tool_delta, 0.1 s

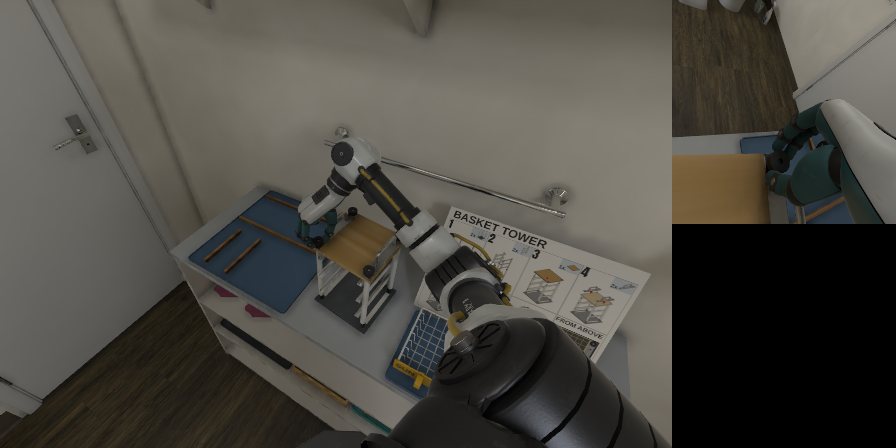R -42 534 515, -1 100 0, -93 -1 -36, 19, tips 16 30 125, 24 65 125, 6 63 125, -10 40 65, -21 39 58. Base. Head -43 43. Camera 786, 0 68 73, 100 0 0

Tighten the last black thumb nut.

R500500500501500508484t500513496i499495498m500495498r500500497l501500498 B500500500 E500499
